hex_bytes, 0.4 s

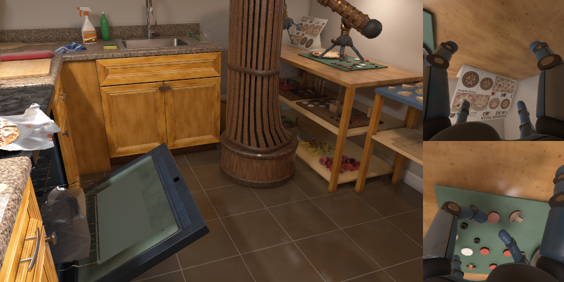R 939 508 2441, 0 100 0, 31 0 95, 41, tips 0 -31 162, 146 0 158, 0 30 163, -146 0 157. L 668 407 3017, 36 81 47, -91 41 -2, 195, tips 0 110 179, 110 0 179, 0 -110 179, -110 0 179. Base. Camera 1353, 0 43 90, 100 0 0

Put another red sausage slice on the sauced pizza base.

80B80D91E800800800C9E800800800800800800800800800800800800800800800800800800000800800800800800800800800800800800800800800800
